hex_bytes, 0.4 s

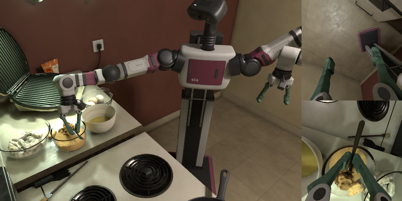R -324 640 749, 11 93 -35, -76 -14 -63, 6. L 543 541 846, 0 100 0, -99 0 14, 100. Camera 775, 0 54 84, 100 -1 0

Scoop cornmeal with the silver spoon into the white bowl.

8EB7A46EE8316107E4FFF800800800800800800000
